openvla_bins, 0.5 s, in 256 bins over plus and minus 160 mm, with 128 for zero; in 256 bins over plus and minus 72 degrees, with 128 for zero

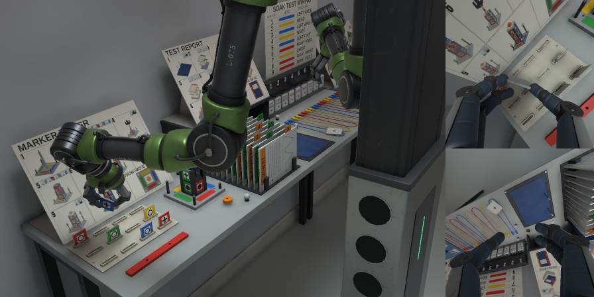R 356 -250 1537, -9 75 66, -86 27 -43, 50, tips 0 -34 145, 12 33 146, -12 33 146. L -303 138 1162, -17 61 77, 98 17 8, 29, tips 0 24 145, 12 -27 147, -12 -16 145. Base. Camera 715, -6 -90 -43

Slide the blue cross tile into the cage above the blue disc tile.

128 128 128 128 128 128 100 128 128 128 128 128 128 128 128 128 164 88 164 119 178 186 28 128 128 128 128 128 128 128 128 128 128 128 128
